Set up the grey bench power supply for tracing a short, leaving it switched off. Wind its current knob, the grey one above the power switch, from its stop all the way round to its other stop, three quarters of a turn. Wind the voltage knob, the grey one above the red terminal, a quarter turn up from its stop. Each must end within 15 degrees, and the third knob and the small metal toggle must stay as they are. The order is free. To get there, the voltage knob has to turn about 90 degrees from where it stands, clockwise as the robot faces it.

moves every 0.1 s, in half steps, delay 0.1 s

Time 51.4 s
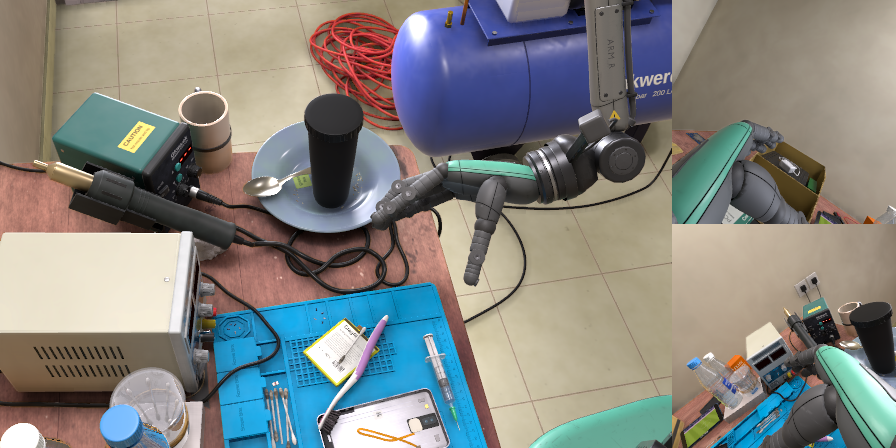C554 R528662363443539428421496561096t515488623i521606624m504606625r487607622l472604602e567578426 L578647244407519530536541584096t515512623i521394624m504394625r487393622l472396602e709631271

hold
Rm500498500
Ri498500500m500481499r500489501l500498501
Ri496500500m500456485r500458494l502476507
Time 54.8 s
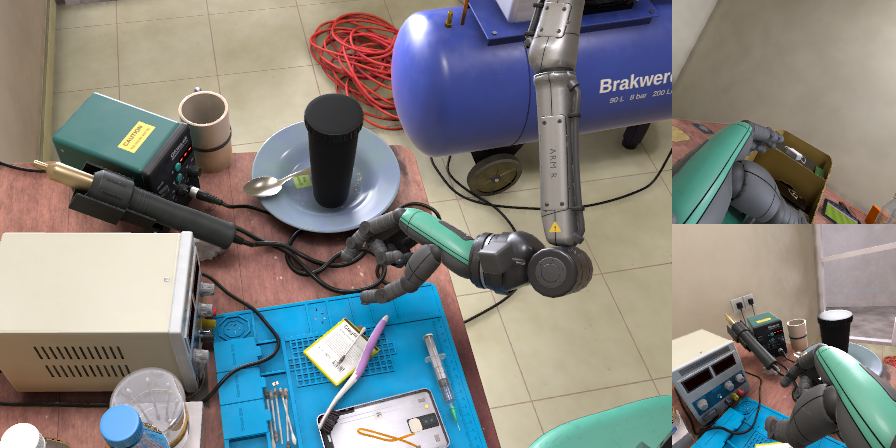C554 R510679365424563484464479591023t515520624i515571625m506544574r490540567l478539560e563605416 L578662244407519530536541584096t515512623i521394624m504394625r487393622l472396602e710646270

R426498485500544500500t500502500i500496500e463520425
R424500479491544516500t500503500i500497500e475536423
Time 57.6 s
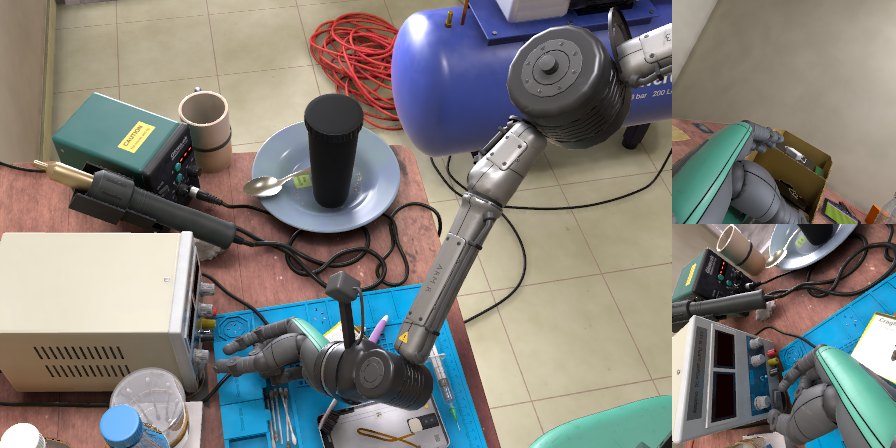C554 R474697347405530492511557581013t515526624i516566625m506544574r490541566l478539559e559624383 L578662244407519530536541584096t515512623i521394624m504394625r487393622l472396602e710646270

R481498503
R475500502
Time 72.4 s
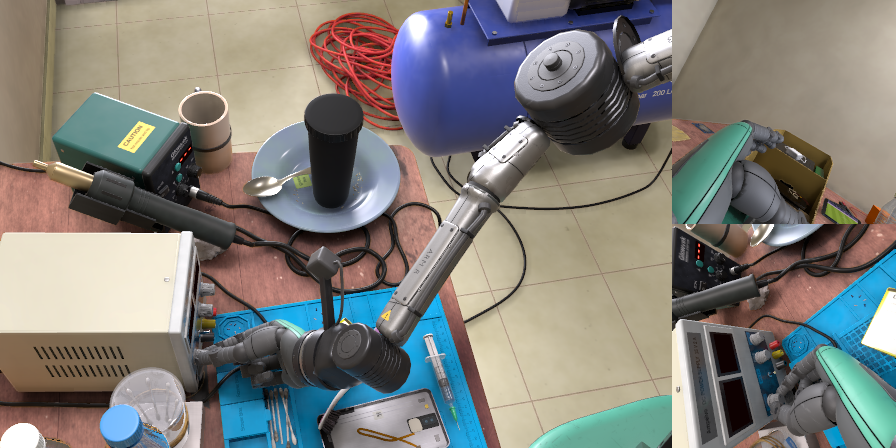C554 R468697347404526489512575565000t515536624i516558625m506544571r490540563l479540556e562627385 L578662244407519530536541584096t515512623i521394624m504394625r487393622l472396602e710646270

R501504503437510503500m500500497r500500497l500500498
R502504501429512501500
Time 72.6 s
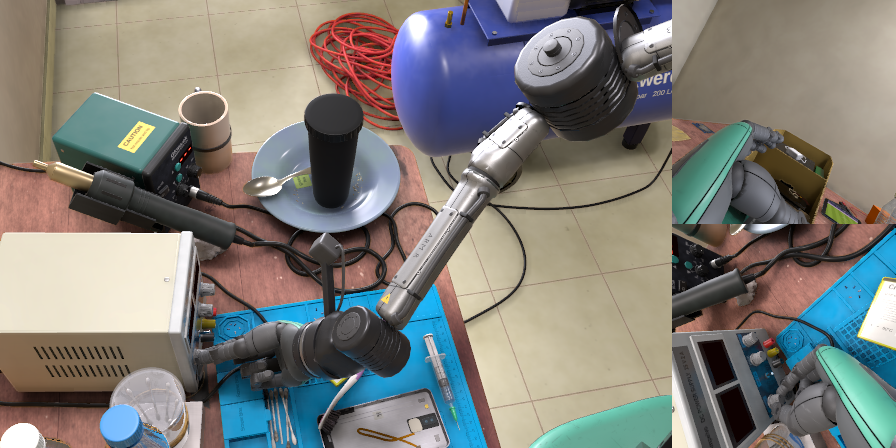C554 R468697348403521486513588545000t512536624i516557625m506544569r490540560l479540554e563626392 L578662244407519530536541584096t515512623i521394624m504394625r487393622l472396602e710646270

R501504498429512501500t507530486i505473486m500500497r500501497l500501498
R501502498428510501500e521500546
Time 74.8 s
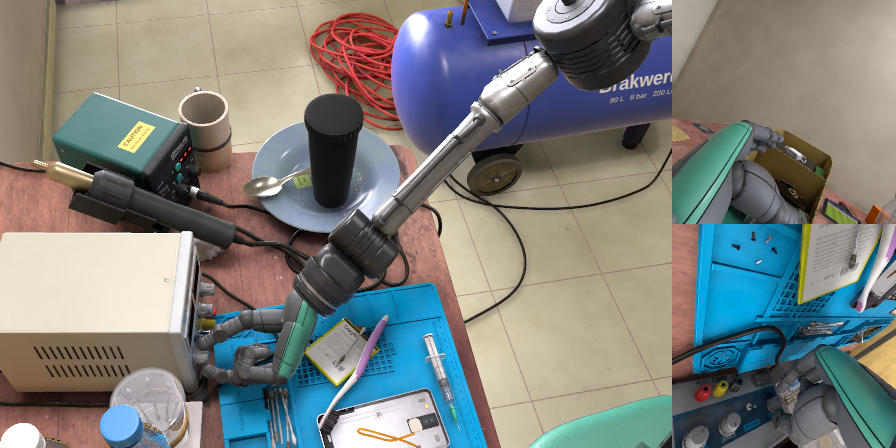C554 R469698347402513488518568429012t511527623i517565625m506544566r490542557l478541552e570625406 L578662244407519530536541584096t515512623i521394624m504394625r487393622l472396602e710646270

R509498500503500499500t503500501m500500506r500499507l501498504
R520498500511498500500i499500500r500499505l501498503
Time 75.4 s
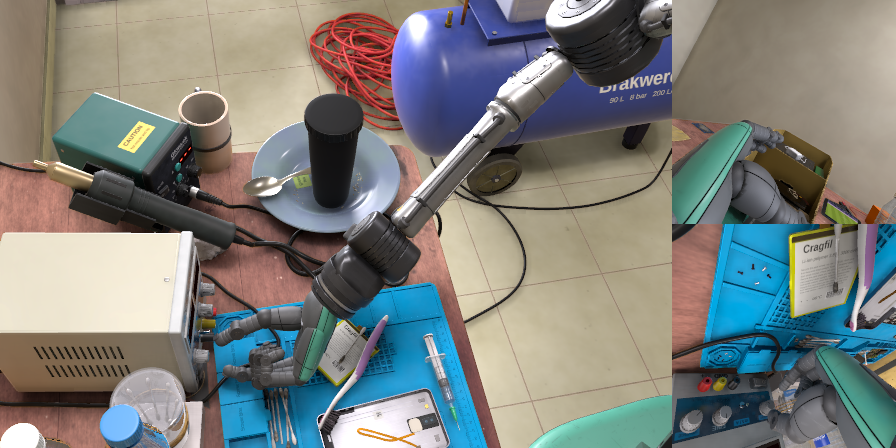C554 R475697348402515488519583448014t515526625i515567625m506543574r490540565l479538558e574627410 L578662244407519530536541584096t515512623i521394624m504394625r487393622l472396602e710646270

R507492549592492504500l500501501e483488495
R503494556597492504500
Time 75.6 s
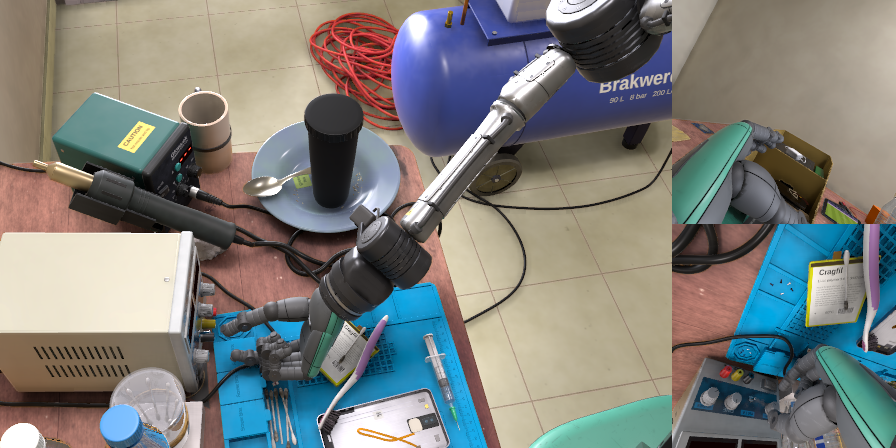C554 R476696354402517491518597484014t515526625i515567625m506543574r490540566l479539559e573626410 L578662244407519530536541584096t515512623i521394624m504394625r487393622l472396602e710646270

R498496558594492500500
R494498554590494499500
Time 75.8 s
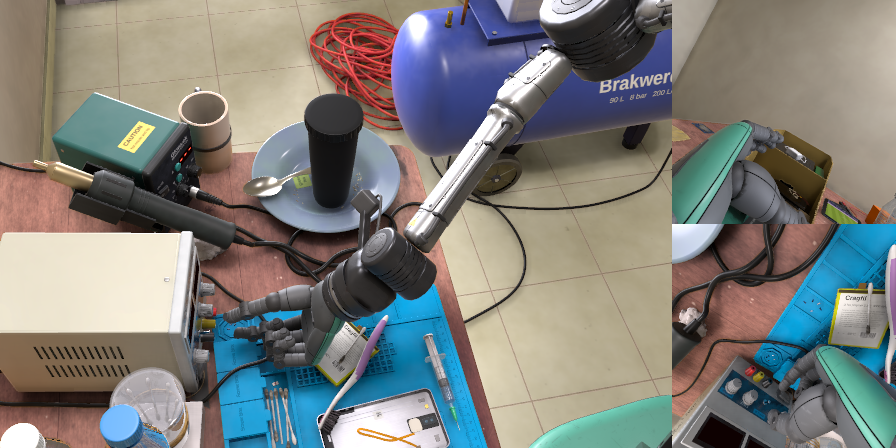C554 R477696359402517493516598510014t515526625i515567625m506543574r490540566l479539559e572625410 L578662244407519530536541584096t515512623i521394624m504394625r487393622l472396602e710646270

R489500550586494499500
R488504543576494497500
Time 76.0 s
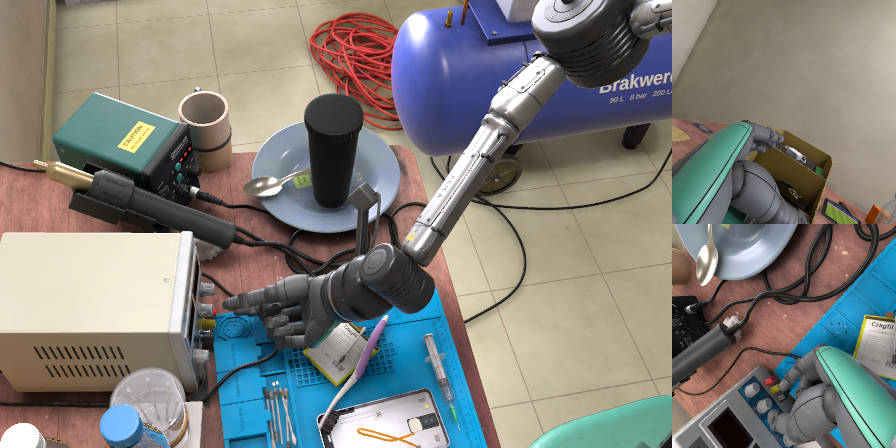C554 R476696364402519497516590539014t515526625i515567625m506543574r490540566l479539559e570625407 L578662244407519530536541584096t515512623i521394624m504394625r487393622l472396602e710646270

R492502527547498497500
R498500510518500499500
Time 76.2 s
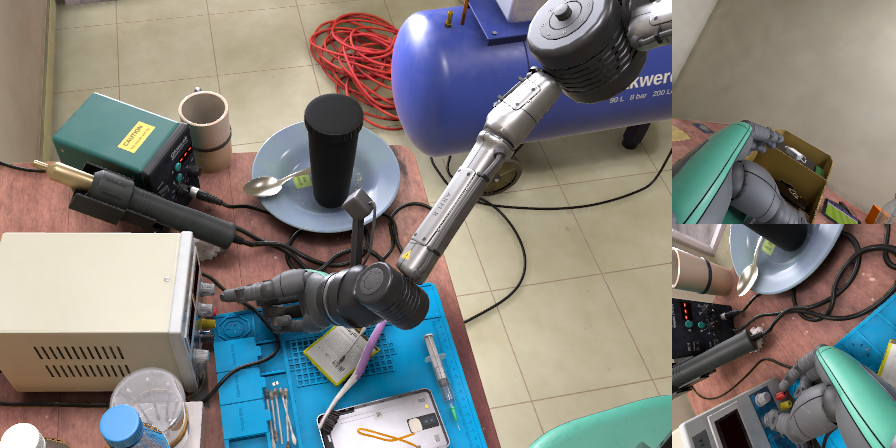C554 R474696368402520499516578561014t515526625i515567625m506543574r490540566l479539559e568626402 L578662244407519530536541584096t515512623i521394624m504394625r487393622l472396602e710646270

R499500502
hold
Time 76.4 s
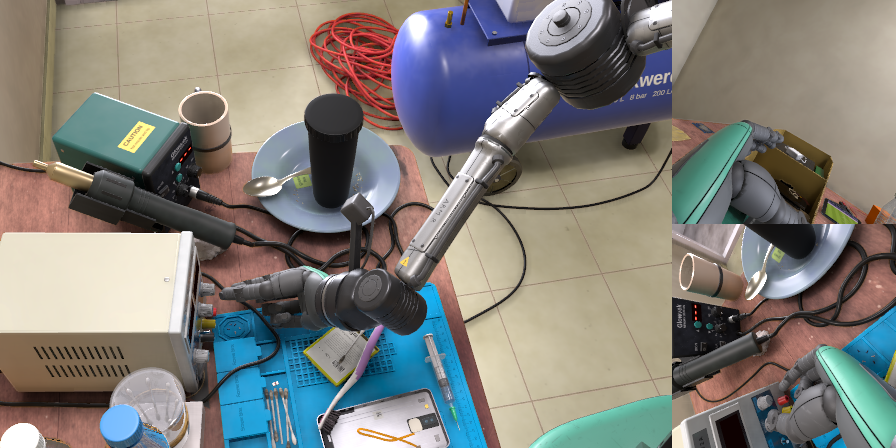C554 R474696369402520500516576563014t515526625i515567625m506543574r490540566l479539559e568627401 L578662244407519530536541584096t515512623i521394624m504394625r487393622l472396602e710646270

R500500500500500500500
R497500501504500500500
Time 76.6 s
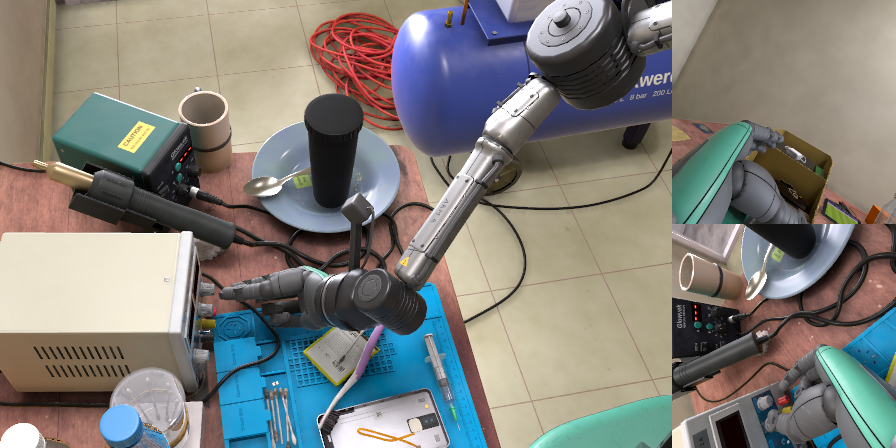C554 R474696369402520500516576563014t515526625i515567625m506543574r490540566l479539559e568627400 L578662244407519530536541584096t515512623i521394624m504394625r487393622l472396602e710646270

R487502505521498498500
R477504507534498498500
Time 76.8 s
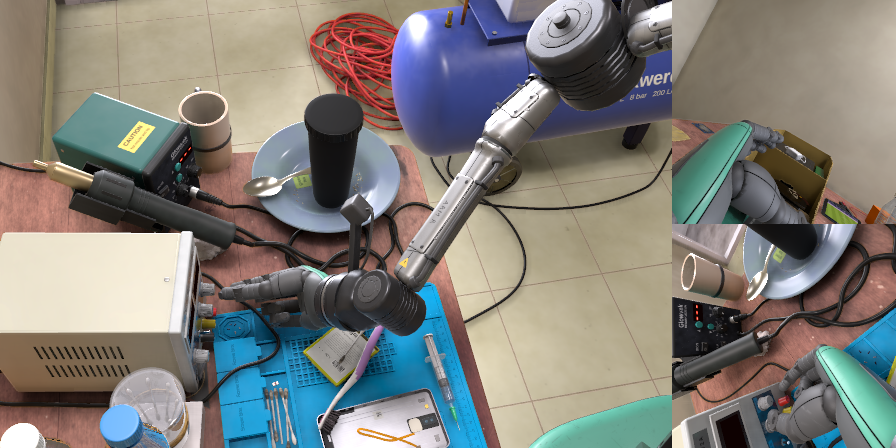C554 R474696369402520501516574565014t515526625i515567625m506543574r490540566l479539559e568627400 L578662244407519530536541584096t515512623i521394624m504394625r487393622l472396602e710646270

R474502504527498499500
R478500501t500504500i500497500
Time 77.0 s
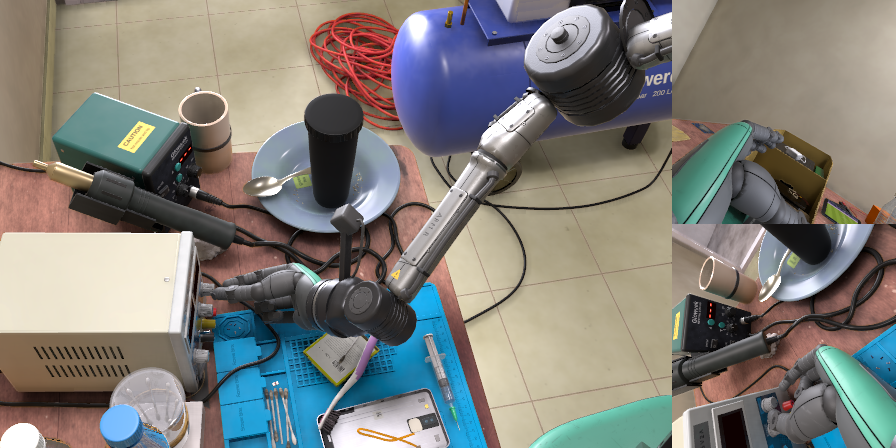C554 R470697370402521503516564575014t515526625i515567625m506543574r490540566l479539559e566629394 L578662244407520530536541584096t515512623i521394624m504394625r487393622l472396602e710646270

R485498500t500506500i500495500
R491500500t500506500
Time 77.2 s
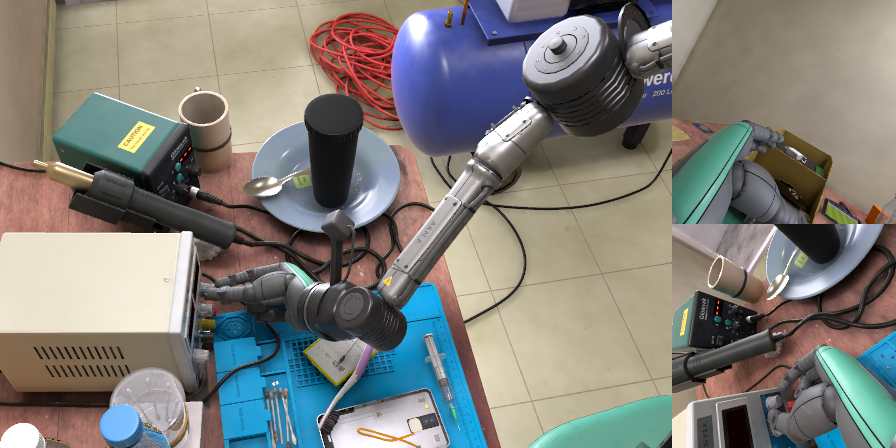C554 R469697370402521503515563576010t515529625i515565625m506543574r490540566l479539559e566629392 L578662244407519530536541584096t515512623i521394624m504394625r487393622l472396602e710646270

R496500500t500506500i500495500
Rt500505500i500495500
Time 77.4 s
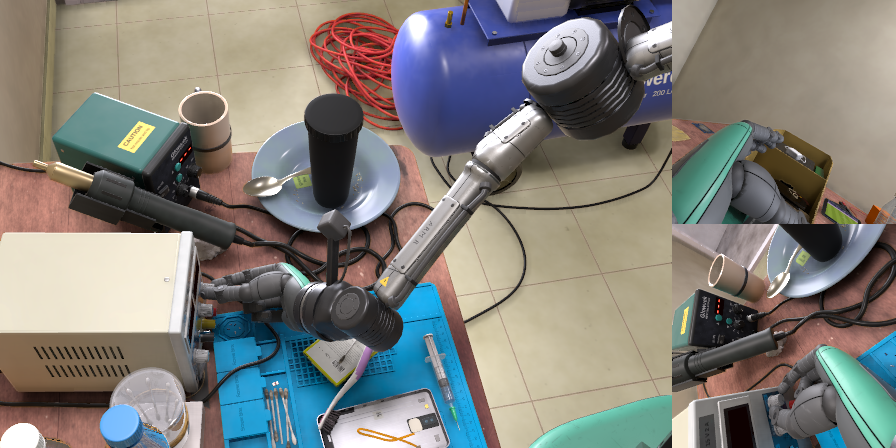C554 R468697370402521503515563576005t515533625i515562625m506543574r490540566l479539559e566629391 L578662244407519530536541584096t515512623i521394624m504394625r487393622l472396602e710646270

R500498500498500499500t500505500i500495500
Rt500500499
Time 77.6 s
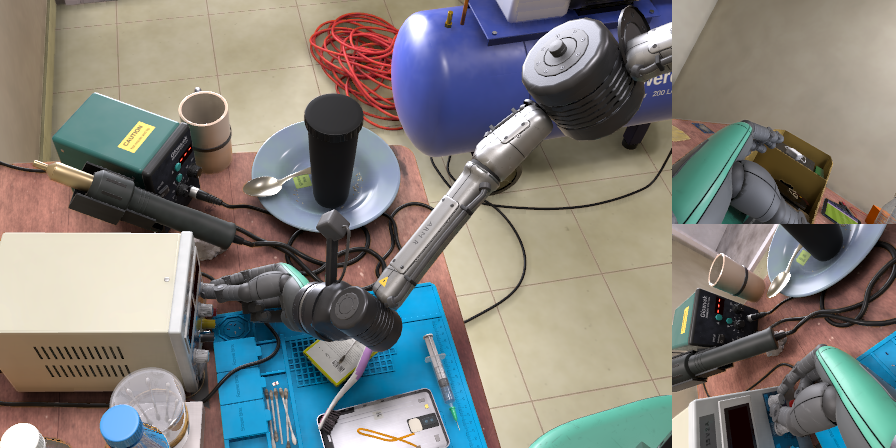C554 R468697370402521503515564576003t515534625i515561626m506543574r490540566l479539559e566629391 L578662244407519530536541584096t515512623i521394624m504394625r487393622l472396602e710646270

Rt501513496i502488496m500500499r500500499l500500499
Rt503524490i504478490m500500497r500500497l501500497
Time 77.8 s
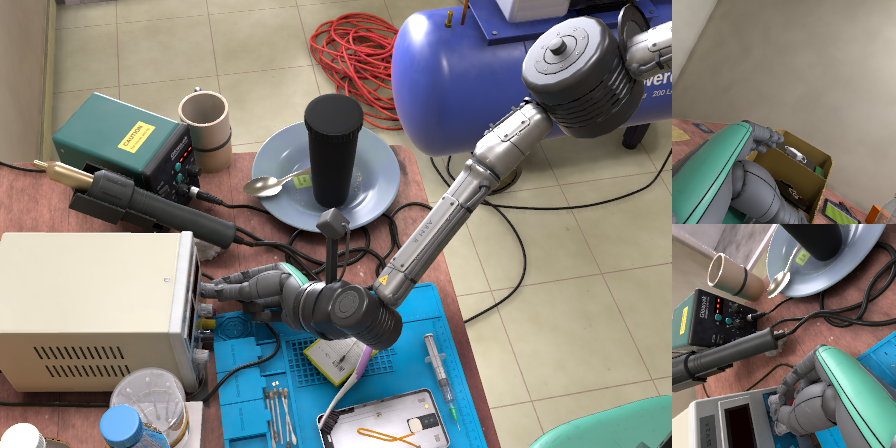C554 R468697370402521502516564575002t515535624i516559626m506543574r490540566l478539559e566629392 L578662244407519530536541584096t515512623i521394624m504394625r487393622l472396602e710646270

R500500500497502501500t504531486i506471485
R500500500495502502500m500500497r500500497
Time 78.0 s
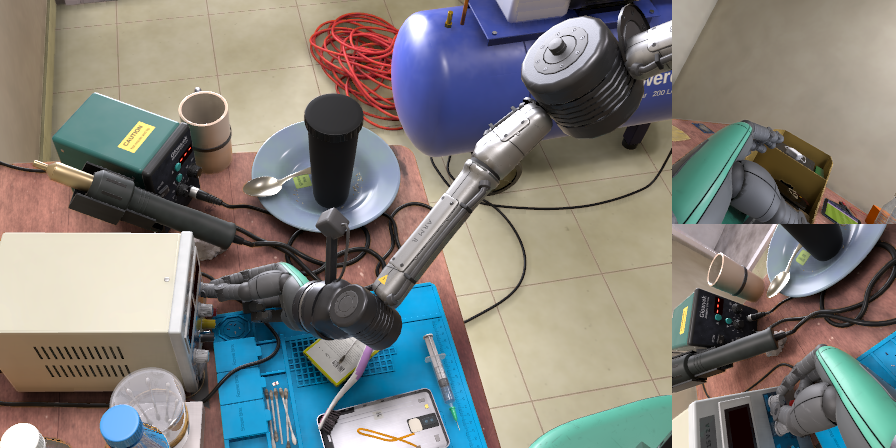C554 R468697370402521503516564575000t515536624i516558625m507543572r490540564l479539557e566629392 L578662244407519530536541584096t515512623i521394624m504394625r487393622l472396602e710646270

R500500500484502502500t504530486m500500497r500500497l501500498
R502500501471504502500t503522491i504479491m500500497l501500498
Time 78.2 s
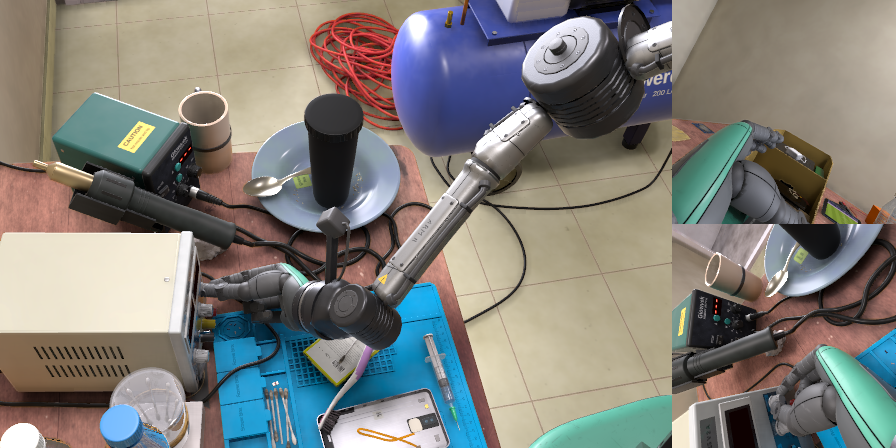C554 R468697370402520502516568572000t515537624i516558625m507543570r490540562l479539556e566628393 L578662244407519530536541584096t515512623i521394624m504394625r487393622l472396602e710646270

R502502501452508505500t502514495i502487495m500500497r500500497l500500498
R502502501438510507500m500500497r500500497l500500498
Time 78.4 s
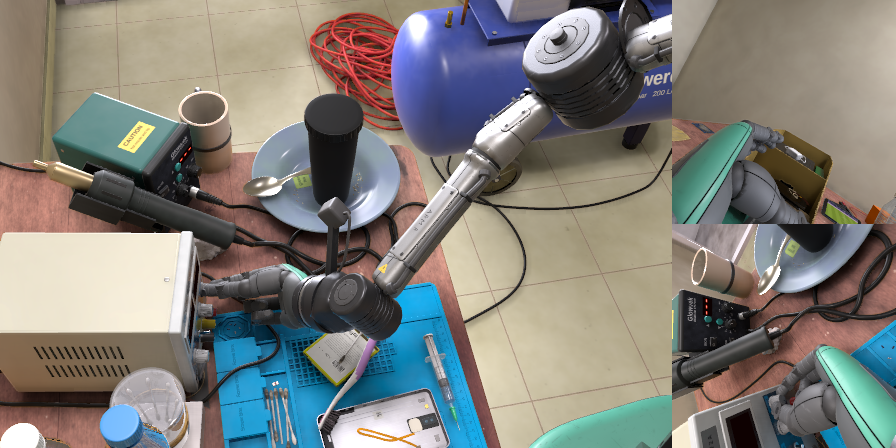C554 R468697370402520502516575564000t514536624i516558625m507544569r490540561l480539555e566628395 L578662244407519530536541584096t515512623i521394624m504394625r487393622l472396602e710646270

R503502499430512506500t504516495i502486495m500500497l500500498
R501502498429512503500m500500497r500501497l500501498
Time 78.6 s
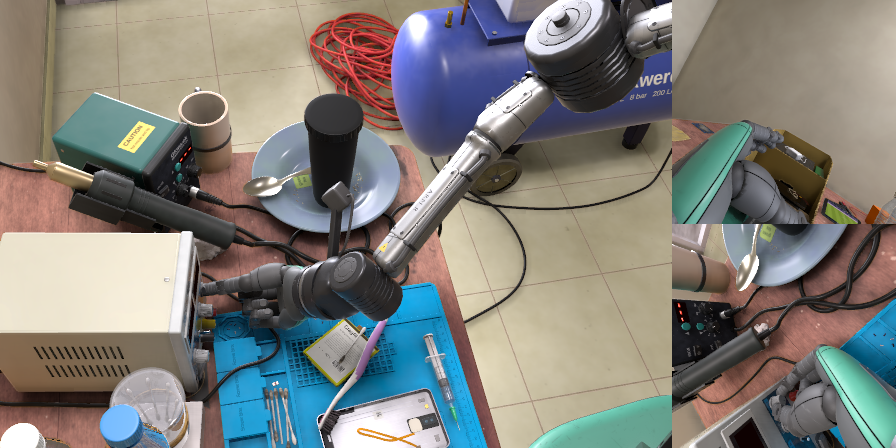C554 R468697370402517501516588545000t513536624i516558625m507544567r491540559l479539554e567627399 L578662244407519530536541584096t515512623i521394624m504394625r487393622l472396602e710646270

R502502496429512501500t505515495i502488496m500500497
R502500496429512501500l500501499e520492539
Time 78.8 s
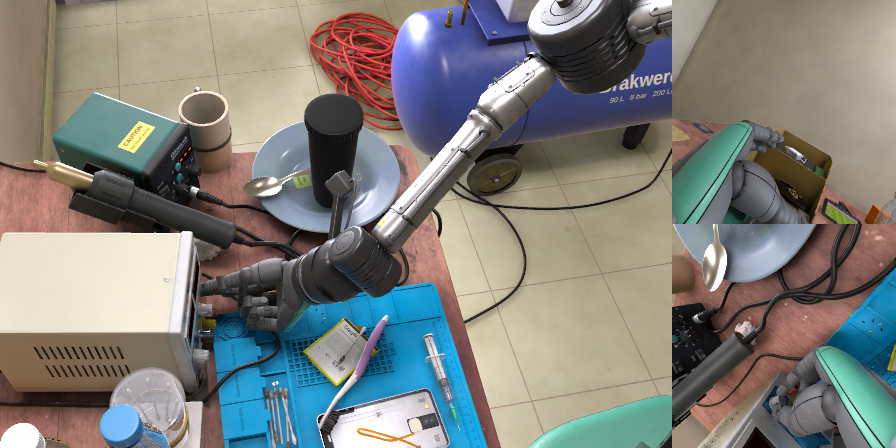C554 R468697371401517502517596520000t513535624i516558625m507544565r491541558l479540552e568625404 L578662244407519530536541584096t515512623i521394624m504394625r487393622l472396602e710646270

R502500496428514499500t506519493i503485494m500501498r499501499l500501499
R502500496429514497500t506522492i503482492
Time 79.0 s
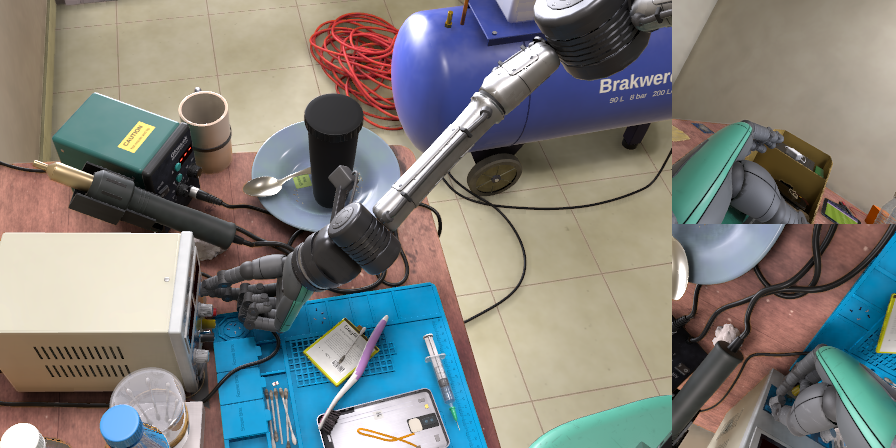C554 R468697370402518502518598488000t513536624i516558625m507544564r490541557l479541552e571623410 L578662244407519530536541584096t515512623i521394624m504394625r487393622l472396602e710646270

R502500496430512495500t506524490i503479490r499501499l500501499
R502500496430510495500t507527488i504477489r500502499
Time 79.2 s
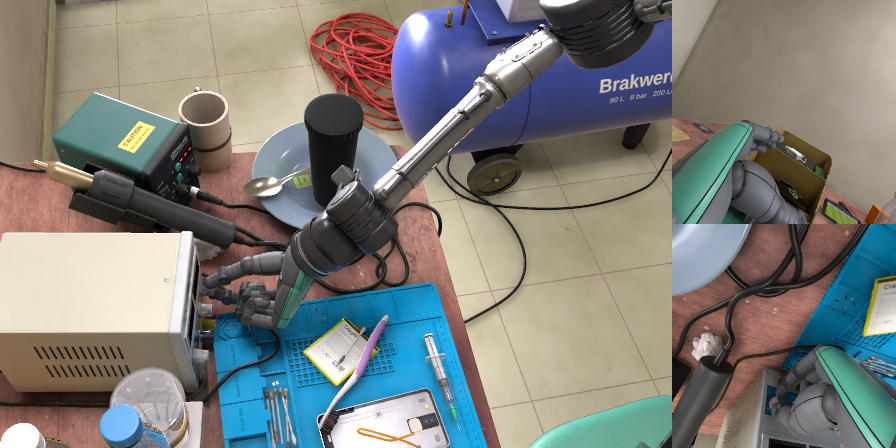C554 R468697370402520502518591464000t514536624i519557625m507545563r490542556l478541551e572622413 L578662244407519530536541584096t515512623i521394624m504394625r487393622l472396602e710646270

R502500496435510493500t507530486i502474487
R503502497438510492500t507531486i500473486
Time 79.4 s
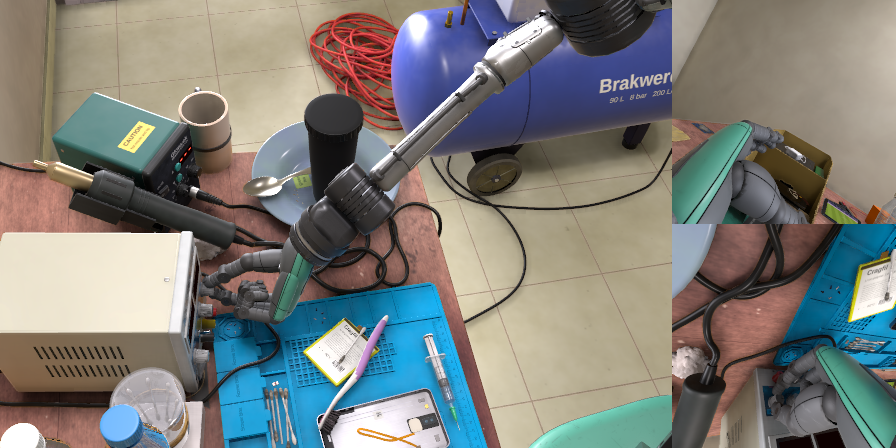C554 R468697370402522501518583447000t513536624i519557625m507545563r490543556l478541551e572621414 L578662244407519530536541584096t515512623i521394624m504394625r487393622l472396602e710646270

R502498495449508493500t509532485i504474487
R502498496459506493500
